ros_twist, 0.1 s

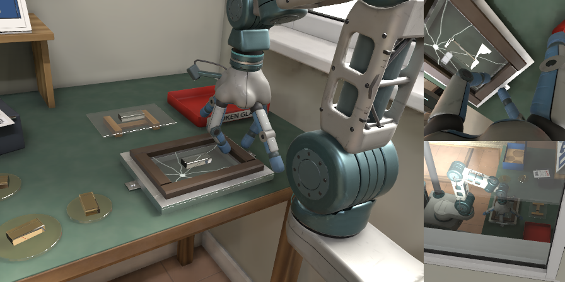R 481 14 839, 0 0 -100, 10 -99 0, 29, tips 0 -24 157, 124 0 138, 0 24 157, -124 0 138. Camera -89 386 1203, 77 -43 -47, -45 -89 8

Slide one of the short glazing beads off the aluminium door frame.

twist: {linear: {x: -0.002, y: -0.001, z: -0.030}, angular: {x: 0.00, y: 0.00, z: 0.00}}
gripper: {position: 0.029}
thumb: {thumb_x: 0.000, thumb_y: 0.000, thumb_z: 0.000}
index: {index_x: 0.000, index_y: 0.000, index_z: 0.000}
middle: {middle_x: 0.000, middle_y: 0.000, middle_z: 0.000}
ring: {ring_x: 0.000, ring_y: 0.000, ring_z: 0.000}
